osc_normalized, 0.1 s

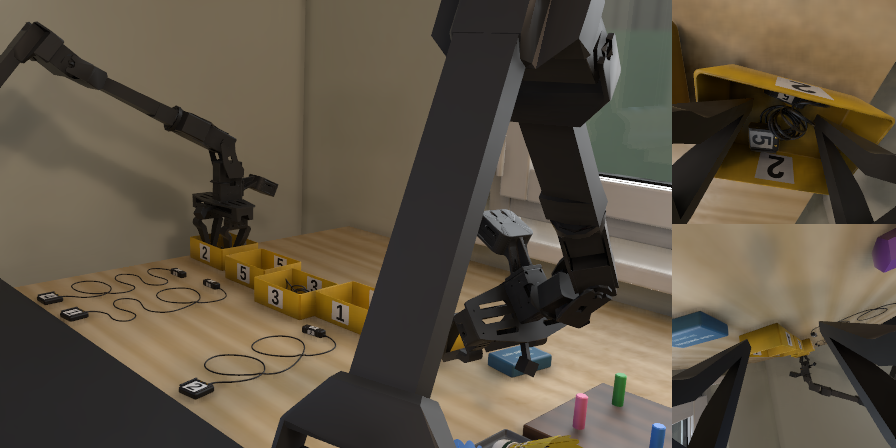R 487 -217 856, 9 76 -65, -99 15 3, 66. L 559 405 815, -1 0 -100, 2 100 0, 58. Camera -180 -715 1190, 66 72 -23, 74 -67 3

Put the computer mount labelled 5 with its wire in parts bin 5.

[0.000, 0.000, 0.000, 0.000, 0.000, 0.000, -1.00, 0.001, -0.004, 0.000, 0.000, 0.000, 0.000, -0.65]
